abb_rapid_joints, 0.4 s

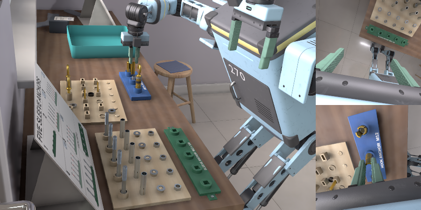R joints 133 93 -101 126 -90 92 -49, 361 -442 121, 0 -1 -100, -99 13 0, 14. L joints 24 137 39 108 143 -95 41, 368 278 419, 0 0 -100, 0 -100 0, 110. Torso joints 352. Base. Camera 907 907 689, -40 -79 -47, -91 41 9
T_ROB_R: MoveAbsJ [132.9,92.6,-100.5,126.3,-89.9,91.6,-48.8], vmax, fine, tool0;
T_ROB_R: g_MoveTo 14.3;
T_ROB_L: MoveAbsJ [24.2,137.1,39.3,108.5,143.1,-95.1,41.3], vmax, fine, tool0;
T_ROB_L: g_MoveTo 110.0;
Set_torso [352.0];
Set_base [0.0,0.0,0.0];

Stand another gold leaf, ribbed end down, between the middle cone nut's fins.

T_ROB_R: MoveAbsJ [131.9,91.7,-101.1,127.0,-90.6,90.3,-46.7], vmax, fine, tool0;
T_ROB_R: g_MoveTo 0.3;
Set_base [-0.1,0.0,0.0];
